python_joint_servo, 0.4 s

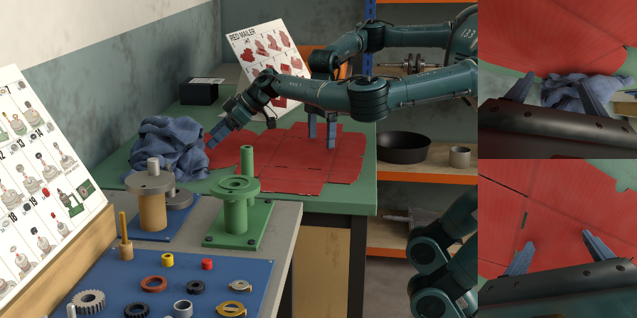R joints 90 1 -94 74 -89 86 -142, 466 67 26, 0 0 -100, -58 81 0, 88. L joints 79 22 -82 62 39 -61 62, 734 180 52, 72 14 -69, -20 98 -1, 80. Torso joints 283. Base. Camera 309 1572 523, 23 -91 -34, -97 -24 -3
right.servo_j([1.568, 0.016, -1.647, 1.296, -1.557, 1.498, -2.485])
right.gripper.move(0.088)
left.servo_j([1.378, 0.382, -1.426, 1.076, 0.689, -1.065, 1.083])
left.gripper.move(0.080)
torso.move(0.283)
base.move(0.000, 0.000, 0.000)

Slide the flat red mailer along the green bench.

right.servo_j([1.529, -0.031, -1.667, 1.185, -1.576, 1.470, -2.639])
left.servo_j([1.382, 0.355, -1.453, 1.008, 0.708, -1.019, 1.072])
torso.move(0.284)
